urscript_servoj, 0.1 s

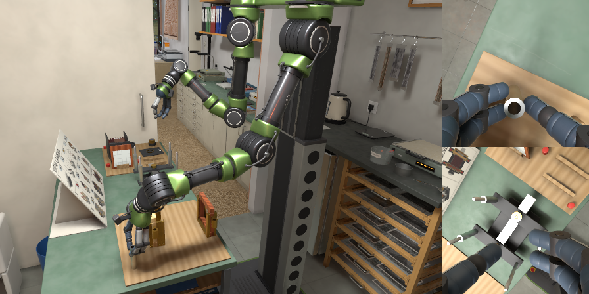R joints 33 -5 137 46 -99 125, 431 -331 1185, 25 0 -97, -74 -64 -19, 26, tips 0 -22 145, 12 21 146, -12 21 147. L joints 11 20 67 40 -71 86, 651 268 950, 23 9 -97, 34 -94 0, 13, tips 0 16 145, 12 -14 147, -12 -14 147. Torso joints 821. Base. Camera 723 1063 1605, -37 -85 -38, -92 39 4
servoj([0.5765, -0.0855, 2.3904, 0.8075, -1.7325, 2.1832]) # right
rq_move(203) # right
set_thumb([0.000, -0.022, 0.145]) # right
set_index([0.012, 0.021, 0.146]) # right
set_middle([-0.012, 0.021, 0.147]) # right
servoj([0.1894, 0.3459, 1.1743, 0.6928, -1.2394, 1.4999]) # left
rq_move(228) # left
set_thumb([0.000, 0.016, 0.145]) # left
set_index([0.012, -0.014, 0.147]) # left
set_middle([-0.012, -0.014, 0.147]) # left
set_torso([0.821])
set_base([0.000, 0.000, 0.0000])

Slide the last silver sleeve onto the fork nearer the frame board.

set_thumb([0.000, -0.021, 0.145]) # right
rq_move(246) # left
set_thumb([0.000, 0.011, 0.145]) # left
set_index([0.012, -0.008, 0.147]) # left
set_middle([-0.012, -0.008, 0.147]) # left
set_base([0.000, 0.000, 0.0001])
